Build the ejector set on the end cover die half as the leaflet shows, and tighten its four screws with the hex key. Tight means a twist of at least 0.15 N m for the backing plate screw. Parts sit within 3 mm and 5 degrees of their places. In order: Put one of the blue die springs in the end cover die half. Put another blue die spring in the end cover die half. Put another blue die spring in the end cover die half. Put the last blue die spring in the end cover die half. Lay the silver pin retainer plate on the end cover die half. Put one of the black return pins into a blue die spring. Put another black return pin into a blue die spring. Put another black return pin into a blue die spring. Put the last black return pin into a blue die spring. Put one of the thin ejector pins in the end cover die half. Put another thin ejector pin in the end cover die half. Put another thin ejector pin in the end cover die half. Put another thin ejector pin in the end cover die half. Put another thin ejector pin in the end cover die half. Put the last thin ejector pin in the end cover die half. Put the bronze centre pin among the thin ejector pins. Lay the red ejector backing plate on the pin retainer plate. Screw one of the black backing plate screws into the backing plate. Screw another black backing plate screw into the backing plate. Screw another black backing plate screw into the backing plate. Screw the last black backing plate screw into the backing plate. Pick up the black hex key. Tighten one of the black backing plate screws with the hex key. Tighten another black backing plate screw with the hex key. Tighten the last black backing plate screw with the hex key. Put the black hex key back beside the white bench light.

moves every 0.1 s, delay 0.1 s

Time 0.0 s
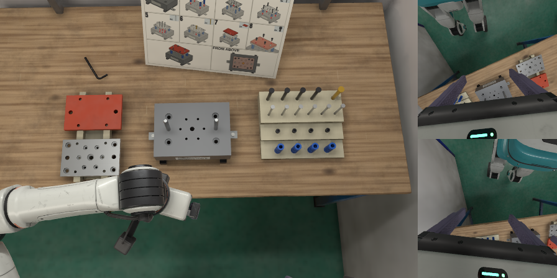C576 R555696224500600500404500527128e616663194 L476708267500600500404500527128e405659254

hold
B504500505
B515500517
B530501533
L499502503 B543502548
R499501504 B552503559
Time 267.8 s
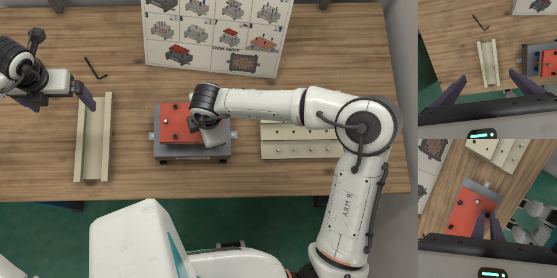C576 R500745314500600500532500405020e562641292 L412725328500600500600500502128e376668263

R500498500
R500489500
R500479500
R500475500
R500476500
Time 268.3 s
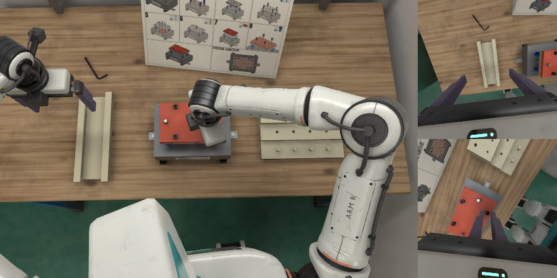C576 R500738314500600500532500405020e564638290 L412725328500600500600500502128e376668263

R500485500
hold
hold
hold
B504500495
B516500482
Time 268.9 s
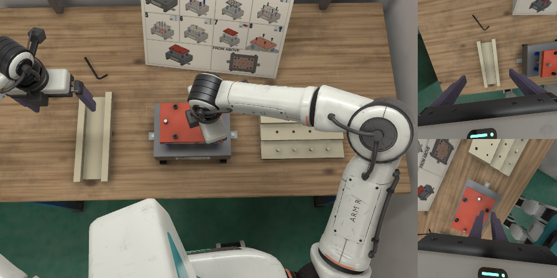C576 R501734314500600500532500405020e565637289 L413725329500600500600500501128e376668264

L501501501 B532499466
R501502503 L502502504 B544498454
R502502503 B547498452
B539499460
B523499476
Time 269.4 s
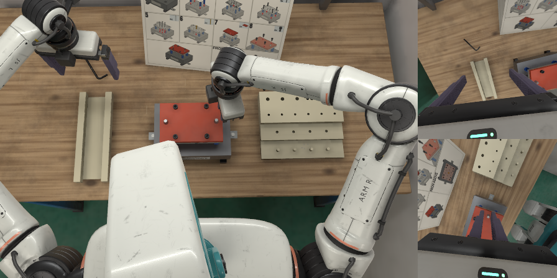C576 R515734332500600500519500402020e576637298 L430725359500600500599500487128e385668302

hold
R498498497 L498498496
hold
hold
hold
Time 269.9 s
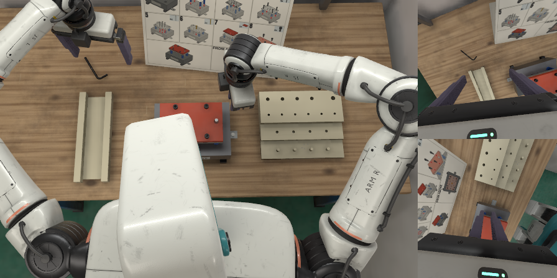C576 R518734334500600500516500401020e577637299 L433725362500600500599500485128e386668305

hold
hold
hold
hold
R500500500500479500500 L500500500500519500500
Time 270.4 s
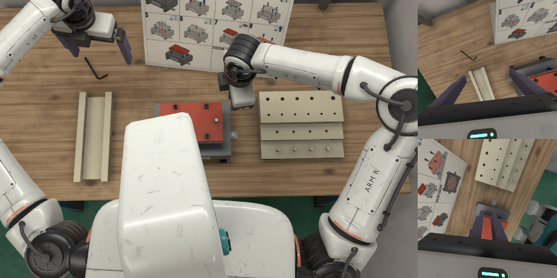C576 R518734334500600500516500401020e577637299 L433725363500600500599500485128e386668305

R500500500500458500500 L500500500500538500500
R500500500500451500500 L500500500500545500500
R500500500500450500500 L500500500500545500500
R500500500500450500500 L500500500500545500500
R500501500500450500500 L500501500500543500460
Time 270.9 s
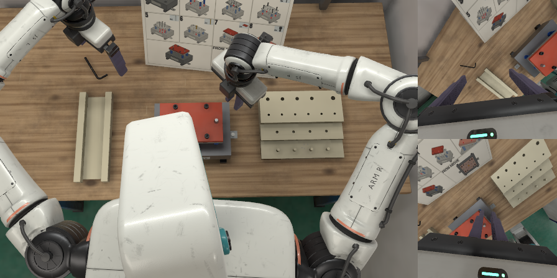C576 R518734334500600500581500441020e581644301 L433725363500600500565500424128e386669305

R500500500500450500500e505509503 L497503502500531500460
R500500500500450500500 L494507504500517500460
R500500500500450500500 L491511506500513500500
R500500500500450500500 L489514508500516500500
R500500500500450500500 L488515509500518500460
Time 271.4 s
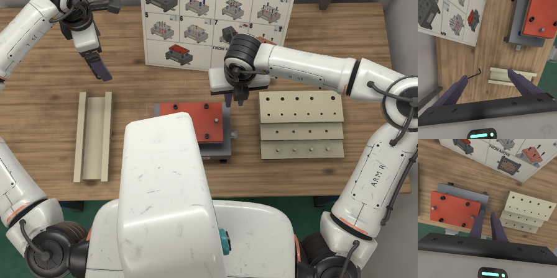C576 R518734335500600500592500540020e584649303 L430729365500600500520500402088e385672305

R500500500500450500500e503508502 L488515509500518501460
R500501500500450500500 L488515509501518500460
R500500500500450500500 L488515509501518500476
R500500500500450500500 L487515509500518500500
R500500500500450500500e502507502 L488516509500518500500
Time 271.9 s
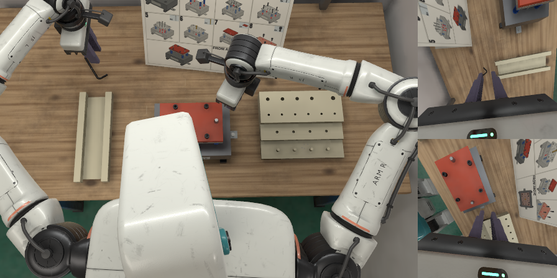C576 R518734335500600500531500595020e586655305 L424737370500600500490500401025e385675305

R500501500499450500500 L488517509500518500500
R500500500500450500500 L488517509500518501500
R500500500500450500500 L488518509501518501500
R500500500500453500500e500504501 L488519509501518500500
R500500500500470500500 L487520509500518500500
